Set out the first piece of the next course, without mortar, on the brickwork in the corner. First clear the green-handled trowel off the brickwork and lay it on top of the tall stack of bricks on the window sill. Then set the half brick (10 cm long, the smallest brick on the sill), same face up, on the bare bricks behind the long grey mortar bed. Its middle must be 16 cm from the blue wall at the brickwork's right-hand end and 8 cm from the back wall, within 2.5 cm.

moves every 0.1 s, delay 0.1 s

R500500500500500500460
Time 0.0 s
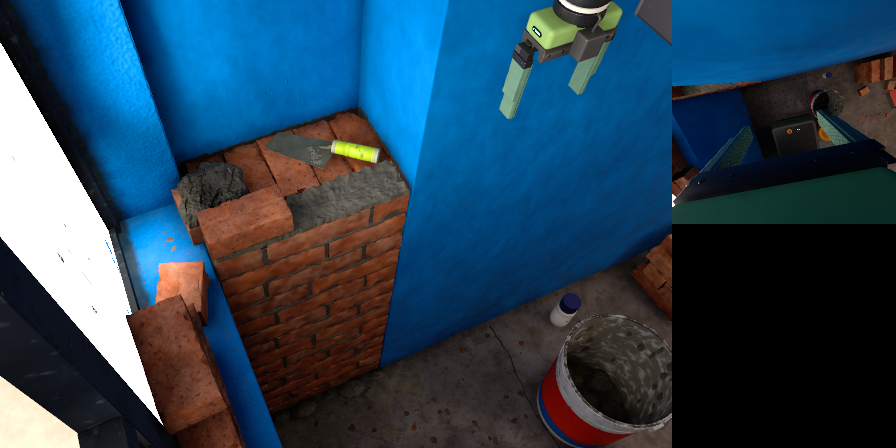C556 R572655413500600500591500541110e582588390

R493500497500500500460
R482500492500500500460
R467500485500499500473
R455500479500498500500
R447500475500494500500
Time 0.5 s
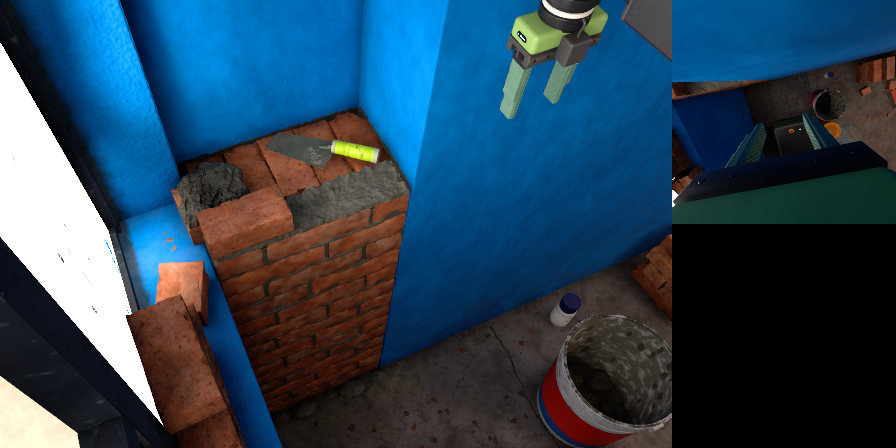C556 R563655409500600500591500542065e575588387

R444500473500488499500
R443500474499483499500
R443500477499481499500
R442500485499481499500
R441500495499481499500
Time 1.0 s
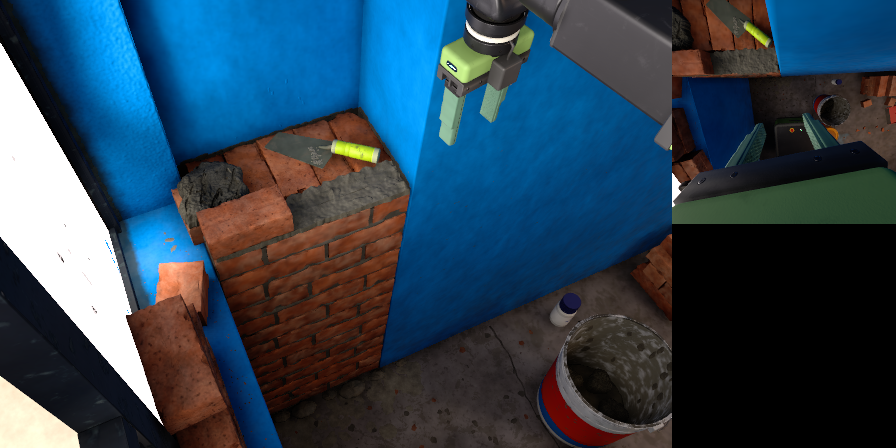C556 R541655399502600500581498559065e557588379

R442500509498481499500
R446500523498480499500
R454500536499480500500
R462500546499481500500
R469500552499481500500
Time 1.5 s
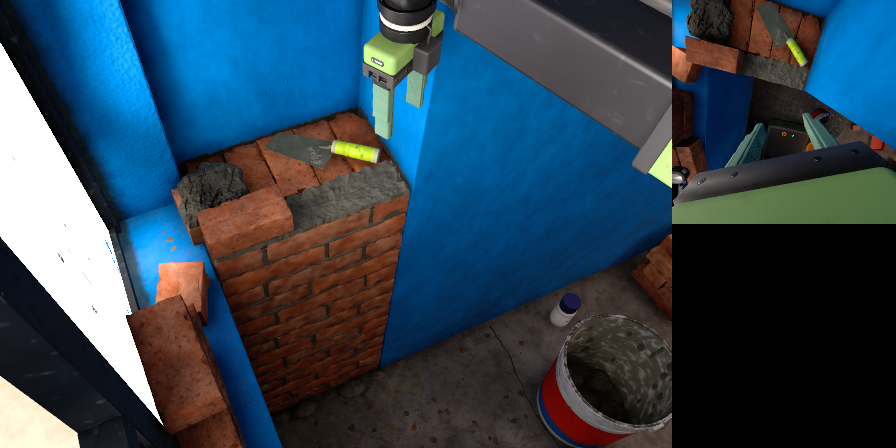C556 R516655408504600499558498582065e530588390

R474500556499481499500
R478500558499481499500
R479500559499481499500
R482500554499483500500
R484500545500488500500
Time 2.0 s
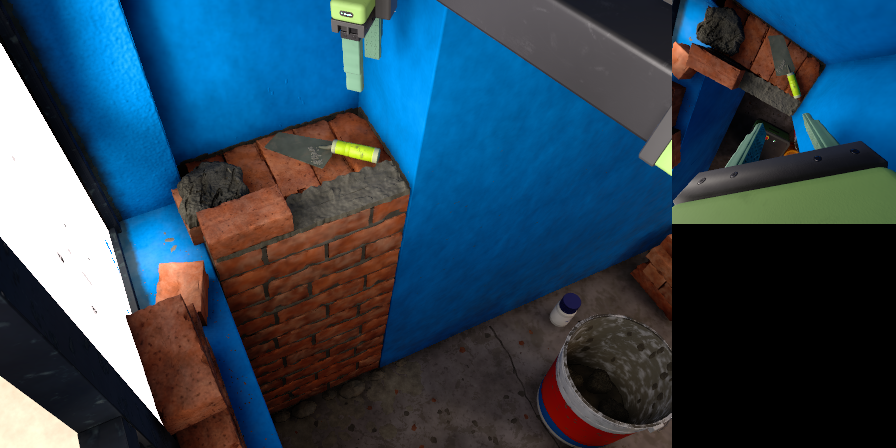C556 R506655432507600498532500595065e517588415

R488500533500493500500
R492500522
R496500512
hold
hold
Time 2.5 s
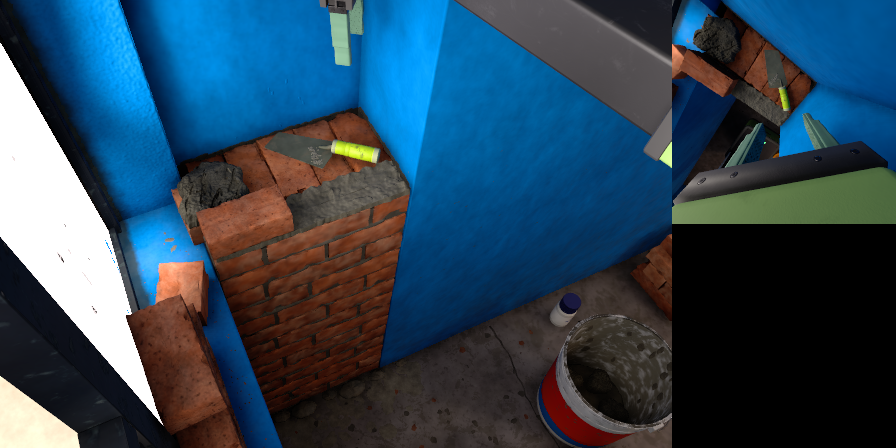C556 R502655442507600498526500596065e513588424

hold
hold
R500503500e500503500
R500508500e500508500
R500515500e500515500
R500521500e500521500
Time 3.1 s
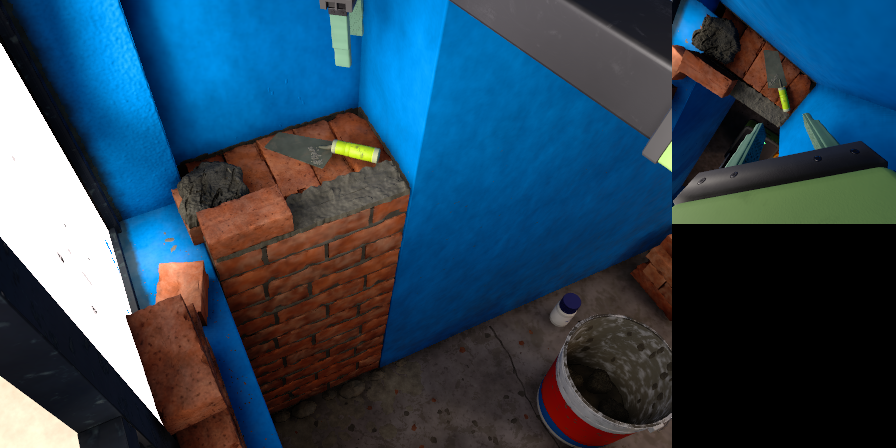C556 R502656442507600498526500596065e513589424

R500527500e500525500
R500532500e501527500
R500534500e501528500
R500534500e501528500
R500535500e500528500
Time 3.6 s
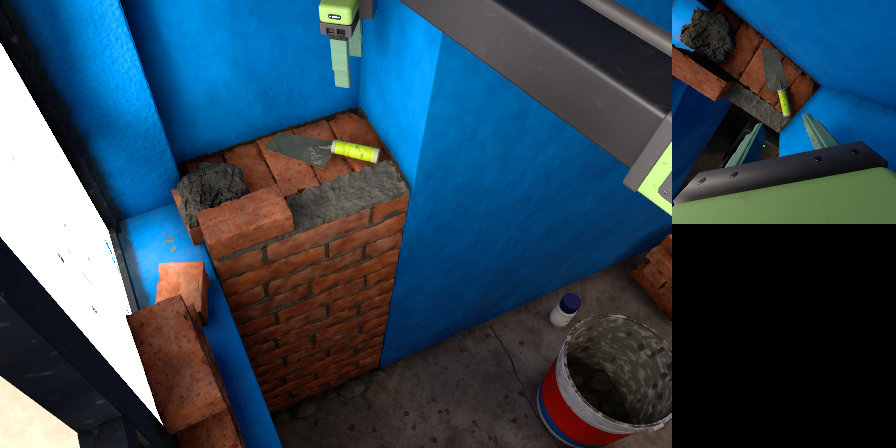C556 R502668442506600498526500596065e514600424

R500534500e500528500
R500534500e500528500
R500534500e500528500
R500535500e500528500
R500534500e500528500
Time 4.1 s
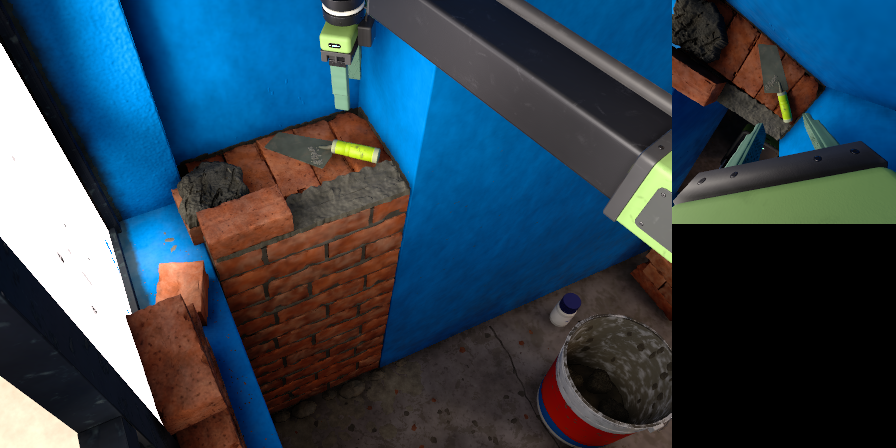C556 R502682442506600498526500596065e514615423

R500534501e500528500
R500534501e500528500
R500534500e500528500
R500534500e500528500
R500534500e500528499
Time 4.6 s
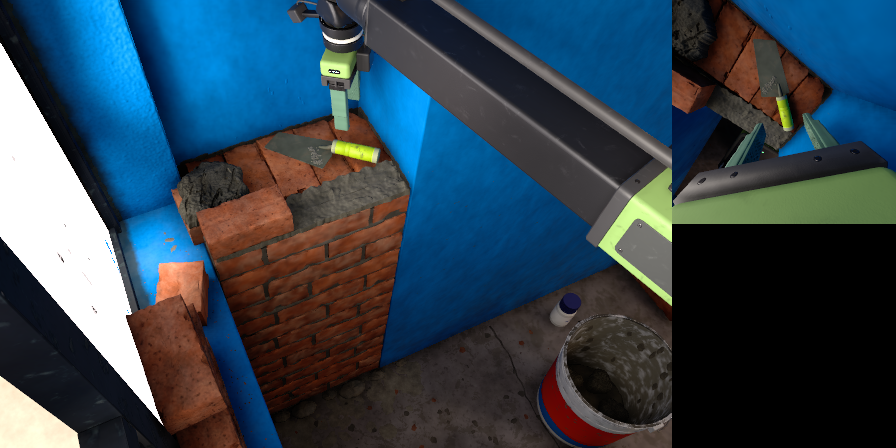C556 R502694442506600498527500596065e514627424

R500534500e500528500
R500533500e500528500
R500531500e499528500
R500525500e499526500
R500518500e499518500
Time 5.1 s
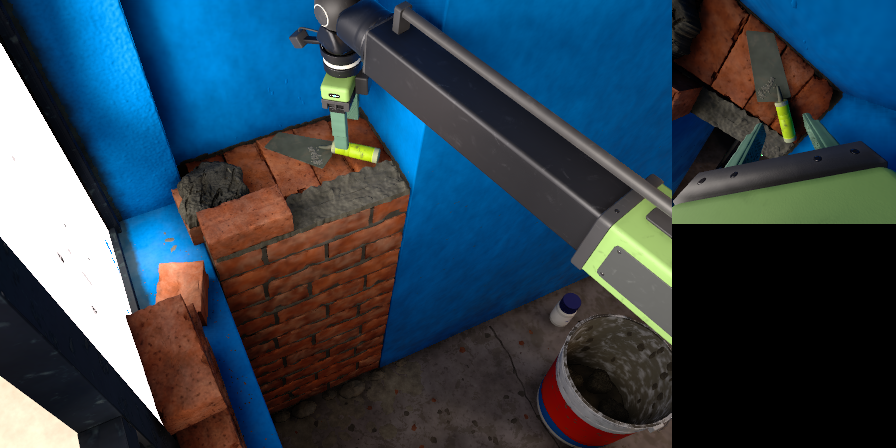C556 R502706442507600498526500596065e513639424

R500509500
R500503500
hold
hold
R500502500
R500508500e500508500
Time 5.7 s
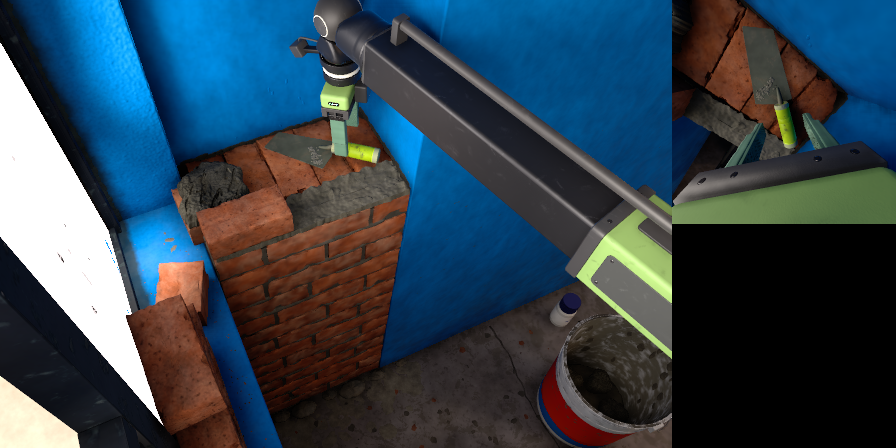C556 R502709442507600498526500596065e513642424

R500517500e500517500
R500524500e500524500
R500526500e500526500
R500521500e500521500
R500512500e500513500
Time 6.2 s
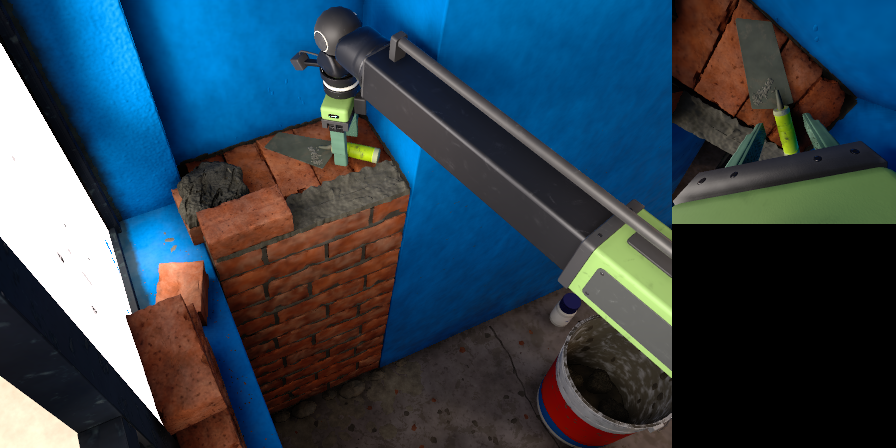C556 R502717442507600498526500596065e513649424

hold
hold
hold
R500500500500500500460
R500500500500500500460
R500500500500500500460
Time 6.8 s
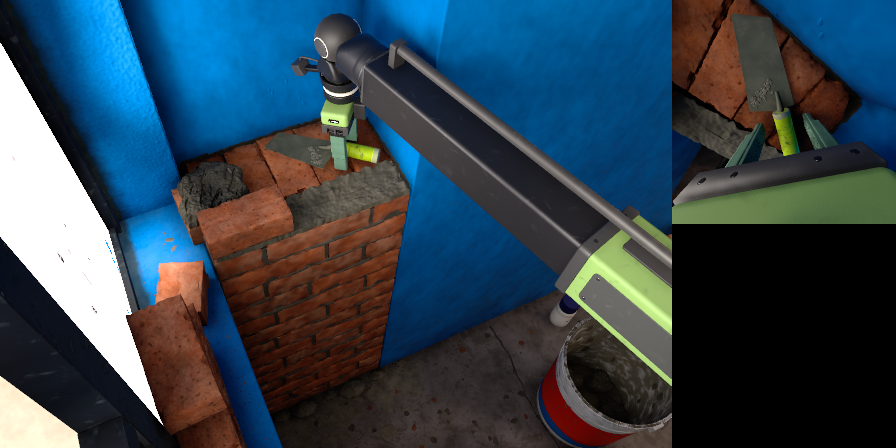C556 R502719442507600498526500596062e513652424

R500500500500500500465
hold
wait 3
R500499500
R500495500e500495500
R500489500e500489500
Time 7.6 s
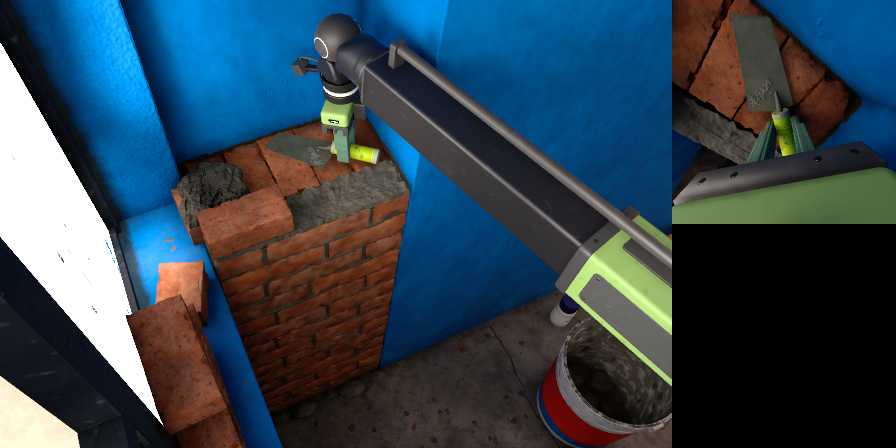C556 R502719442507600498527500596027e513651424

R500482500e500482500
R500475500e500477500
R500469500e500474500
R500465500e499472500
R500465500e499472500
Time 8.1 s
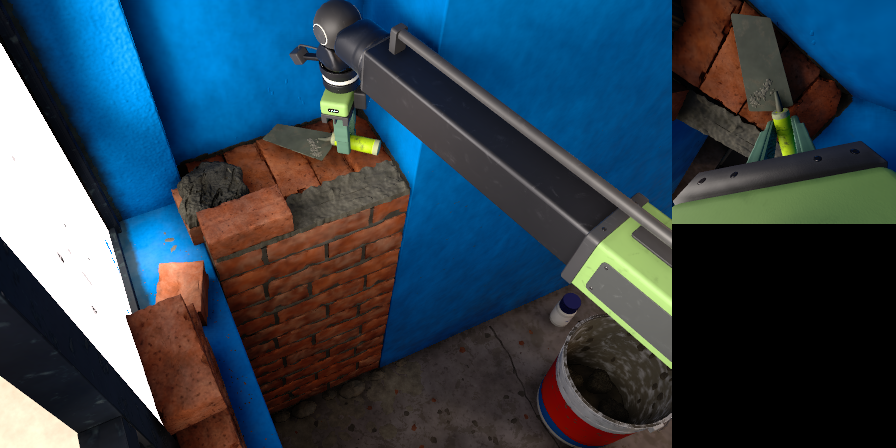C556 R502711442507600498526500596027e513644424

R500464500e500472500
R500465500e500472500
R500465500e500472500
R500464500e500472500
R500465500e500472500
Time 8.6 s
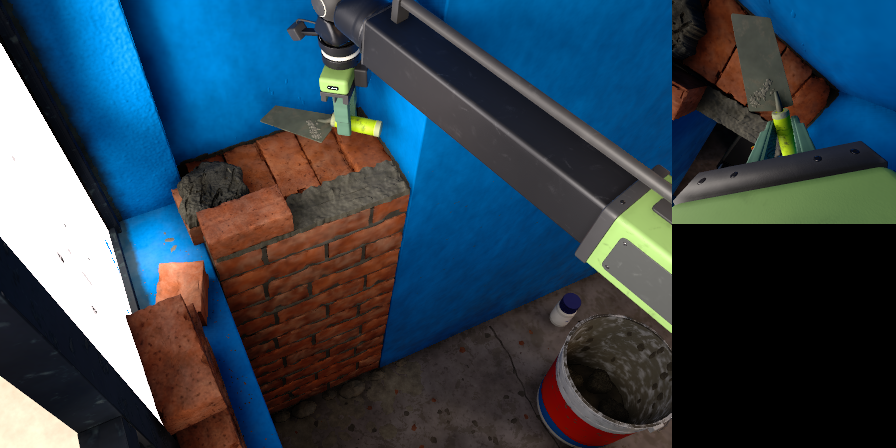C556 R502697442508600498526500596027e513629424

R500465500e500472500
R500464500e500472500
R500464500e500472500
R500464500e500472500
R500465500e501472500
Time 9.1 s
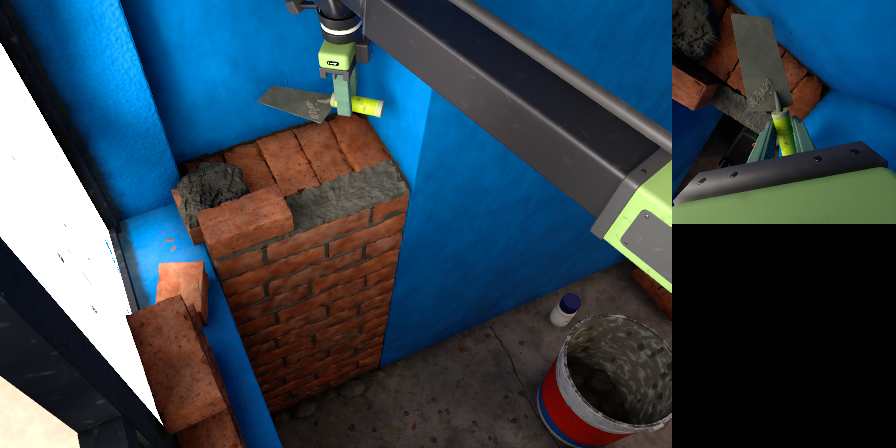C556 R502686442508600498526500596027e513619424

R500465500e501472500
R500465500e501472500
R500467500e501472500
R500472500e502472500
R500479500e502479499
